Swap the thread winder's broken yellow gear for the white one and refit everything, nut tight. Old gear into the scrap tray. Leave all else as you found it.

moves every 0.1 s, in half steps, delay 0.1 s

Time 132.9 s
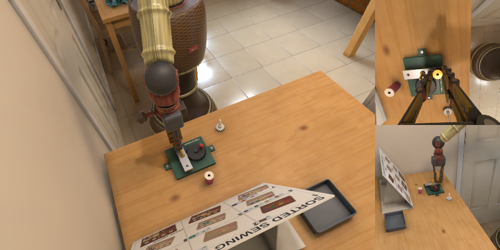C551 R474662361500600501446499584024e468528445

R498496502498386500506
R498496502498394500500
R498496502498432500500
R500496502500474500500
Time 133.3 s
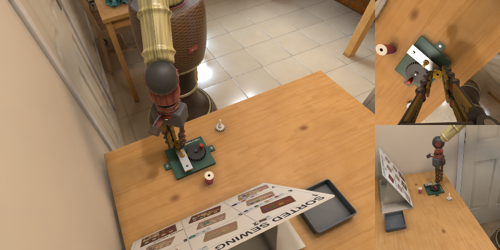C551 R473662361501600501403500522027e467528445

hold
Re505500491
hold
hold
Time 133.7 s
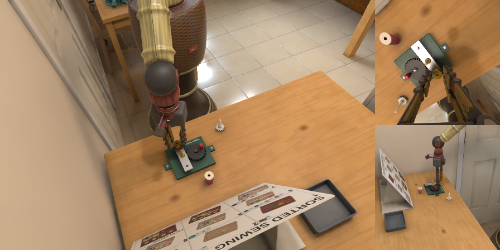C551 R473662361500600502402500517030e468528444

hold
R500494502500546500500
R500496502500592500500
R500496502500612500500
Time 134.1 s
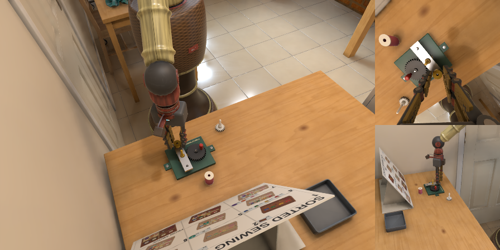C551 R473662361501600502408500539030e468528444

R500496504500614500500
R500494504500616500500
R500496504502614500500
R500496502502614500500
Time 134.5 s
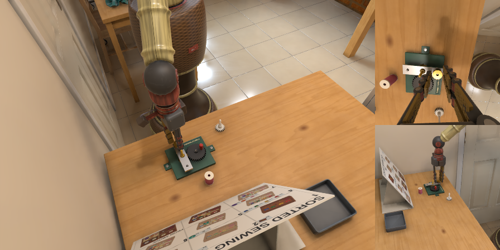C551 R473662361501600501457500590030e468527444

R500498502502614500500
R500496502500614502500
R500496504500614502500
R502494504500614500500
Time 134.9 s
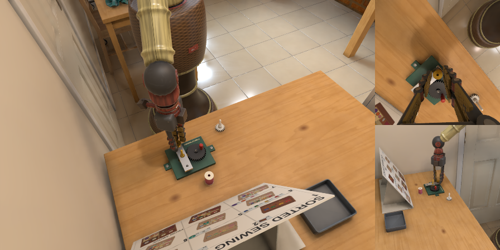C551 R473662361500600501547499588030e468527444

R502496504502616498500
R500496502502616500500
R500498502502614500500
R502496502500614500500
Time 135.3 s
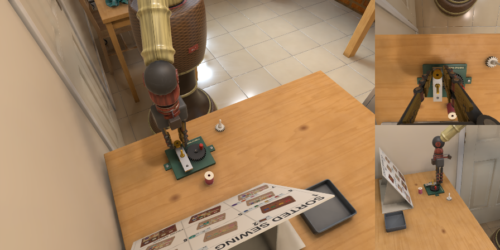C551 R473662361500600502597499524030e468528444

R500496504500614500500
R500494504500614500500
R500496504500614500500
R500496502500614500500
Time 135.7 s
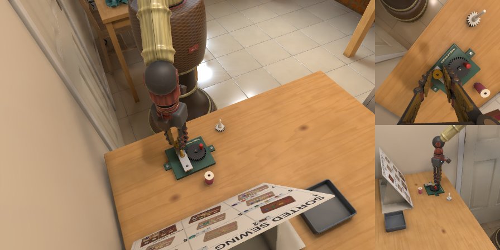C551 R473662361501600501583500444030e468527445

R500496502502614500500
R500496502502614500500
R500496502500614500500
R502496504500614500500
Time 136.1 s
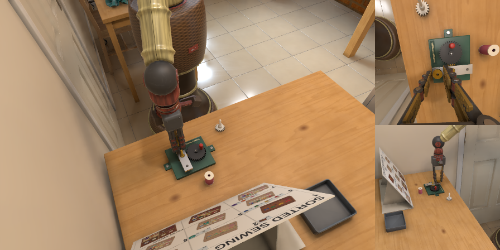C551 R473662361500600502515501401030e468528444

R502496504500614500490
R500496504502614500500
R500496502500608500500
R500496502500568500500
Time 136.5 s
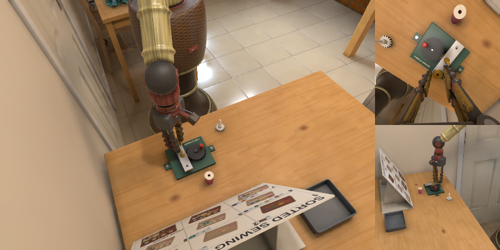C551 R473662361501600502437502422027e468528444

R500496500500518500500
R500496500500458500500
R500496500498412500500
R500496500498388500500
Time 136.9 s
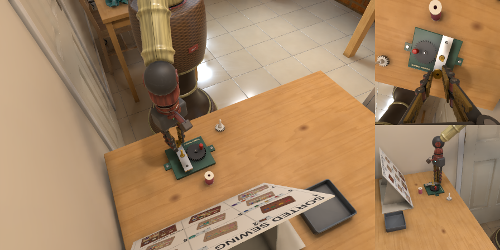C551 R473662361501600502431502427024e468528444

R500496502498384500500
R500496502496384500500
R502496502498384500500
R502496502498384500500
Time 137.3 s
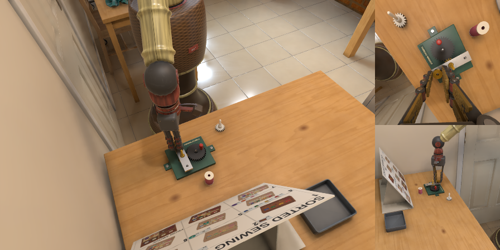C551 R473662361500600501516501401024e468528444

R502496502498386500500
R502496502498386498500
R502496502500386498500
R500496504500386500500
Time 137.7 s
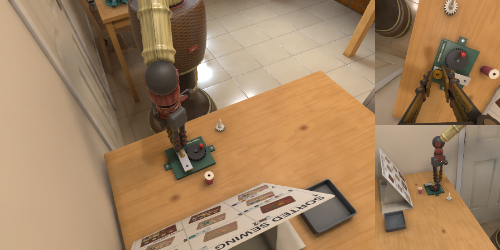C551 R473662361500600501584500446024e468528444

R500494504498386500500
R500494504498384500500
R500494504500384500500
R500496504500386500500
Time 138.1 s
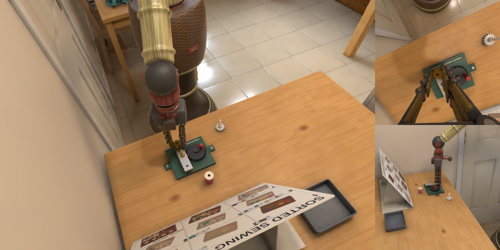C551 R473662361500600501596500526024e468528445

R500496504500386500500
R500496504498386500500
R500496504498386500500
R500494504500386500500
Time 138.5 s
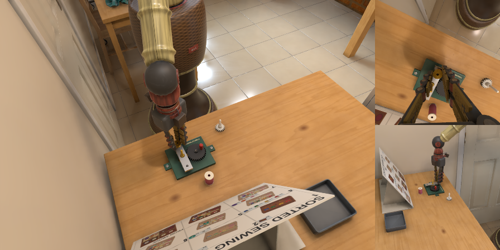C551 R474662361501600501546499589024e468528445

R500494504500384500500
R498496504498384500500
R498496504498386500500
R498496504498386502500
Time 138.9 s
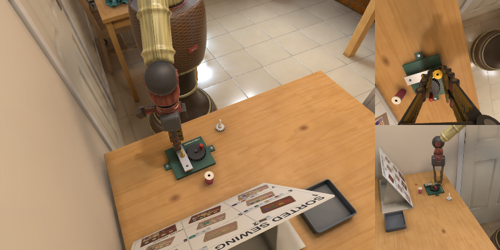C551 R474662361501600501464499593024e467528445

R498496502498386502510
R498494502498386500506
R498494502498392500500
R498496502498432500500
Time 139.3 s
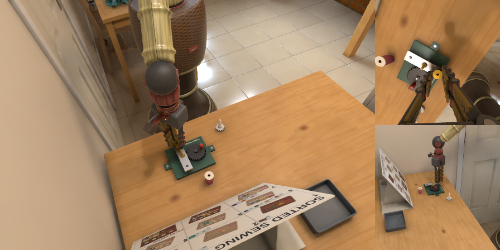C551 R474662361501600502407500537024e468528445

R498496502498474500500
hold
R502494502
hold
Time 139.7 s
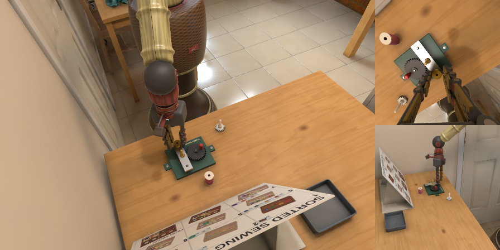C551 R473662361501600501402501517030e467528445

hold
Re502504484
hold
hold
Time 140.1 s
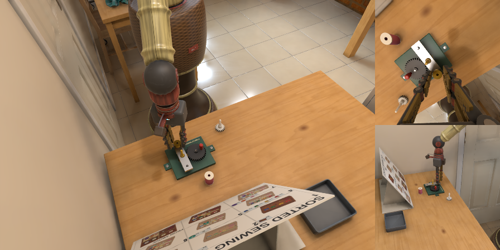C551 R473661361501600501402501518030e468528445

R500498504500544500500
R500496504502590500500
R500496504502610500500
R500496502500612500500
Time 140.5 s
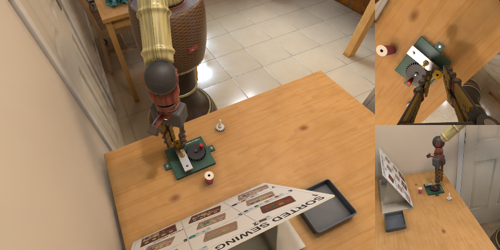C551 R473661361501600501412500547030e467527444

R502496502500612500500
R502496504502612500500
R500496504502610500500
R500496502500610502500
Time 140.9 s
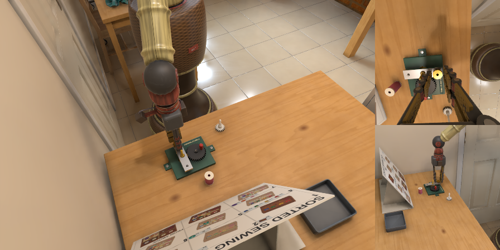C551 R473661361501600501483499599030e467528444

R500496502500612502500
R502496502502612500500
R500496502500612498500
R500496502500612500500
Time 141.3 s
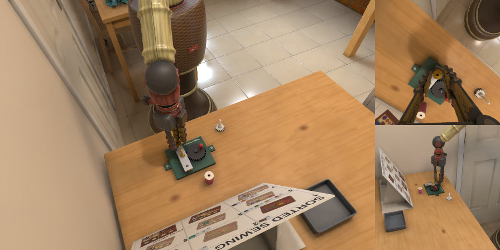C551 R474661361500600501560499580030e468528444

R500496504500612500500
R500494504502610500500
R500494504502610500500
R500496502500612500500
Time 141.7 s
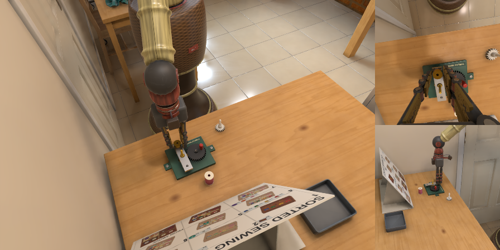C551 R473661361500600502599499511030e468528445

R502498502500612500500
R500496502500612500500
R500494502500610500500
R500496504500610500500
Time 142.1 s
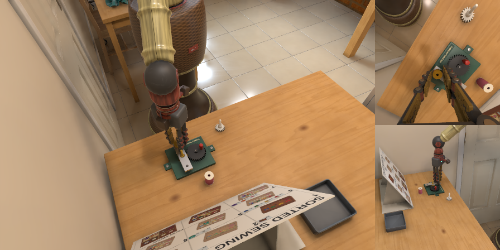C551 R473661361500600501576500435030e468528445

R502496504502612500500
R502496502502612500489
R500496502500612500500
R500496504500604500500
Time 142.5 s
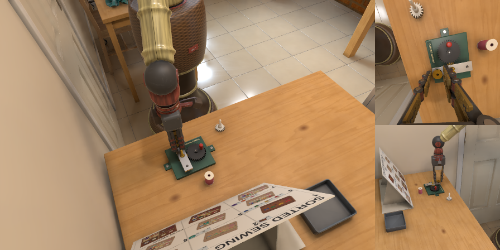C551 R474661361500600502506502400030e468528445

R500496504500566500500
R500496502500518500500
R500496502498460500500
R500496502498414500500
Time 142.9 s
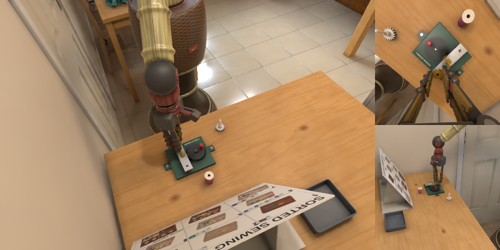C551 R473661361501600502471502404024e468528445

R500496502498392500500
R500494502498390500500
R500494502498390500500
R500494502498390500500
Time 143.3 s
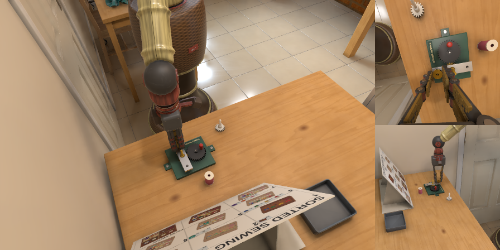C551 R473661361501600502545501411024e468528445

R500494502498390500500
R500494502498390500500
R500494502498390500500
R500494504498390500500
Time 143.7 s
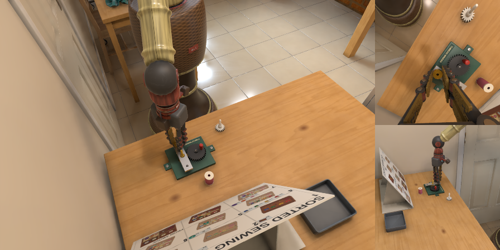C551 R473661361500600501596500471024e468528445

R500494504498390500500
R500494504500388500500
R500492504500388500500
R500492504500390500500
